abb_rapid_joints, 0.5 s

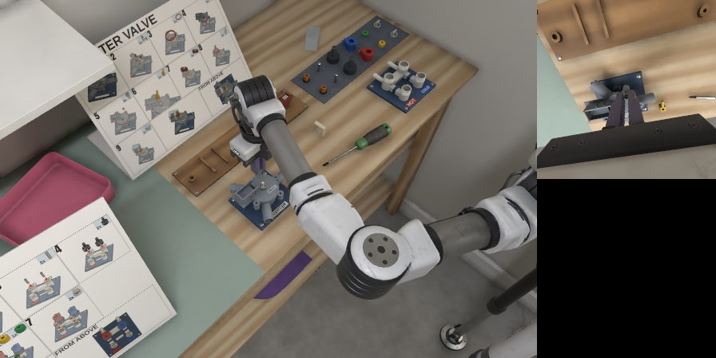R joints -72 97 87 94 83 93 -21, 729 230 80, 0 0 -100, -1 -100 0, 8. Torso joints 610. Base. Camera 299 631 931, 38 -39 -84, -71 -70 0
MoveAbsJ [-72.3,96.5,86.9,93.6,83.1,92.8,-21.2], vmax, fine, tool0;
g_MoveTo 7.8;
Set_torso [609.7];
Set_base [0.0,0.0,0.0];

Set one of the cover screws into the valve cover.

MoveAbsJ [-72.4,96.1,87.4,93.8,83.6,92.3,-21.2], vmax, fine, tool0;
g_MoveTo 0.0;
